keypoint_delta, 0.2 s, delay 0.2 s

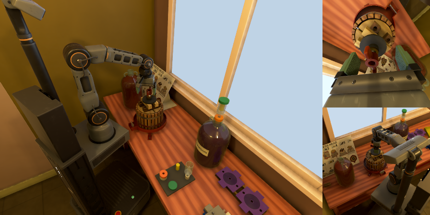R -82 558 884, 0 100 0, -99 0 15, 90. Base. Camera 874, 1 61 79, 100 -2 0

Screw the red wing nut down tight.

R459498470499501514497499487 B500500500
